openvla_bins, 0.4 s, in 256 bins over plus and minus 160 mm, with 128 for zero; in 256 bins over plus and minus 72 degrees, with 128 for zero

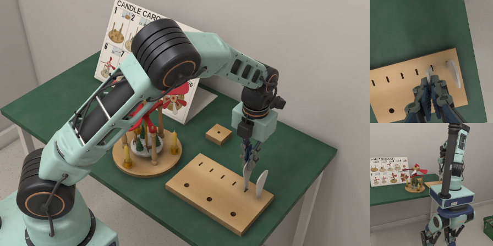R 170 104 1276, 1 74 68, 78 42 -47, 3. Base. Camera 1061, 0 -75 -67

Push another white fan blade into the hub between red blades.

119 107 108 144 116 131 0 128 128 128
